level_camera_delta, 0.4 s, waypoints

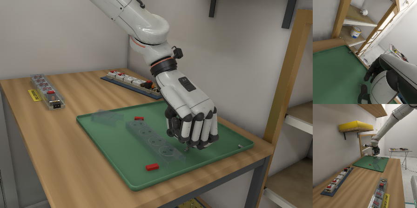R 104 346 572, -1 100 0, 78 1 -63, 2, tips 25 49 155, 25 84 157, 9 62 106, -14 57 94, -31 55 85. Camera 365, 3 38 92, 100 -8 0

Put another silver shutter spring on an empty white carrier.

R502516503500500500499t500500500i500500500m500500500r500500500l500500500
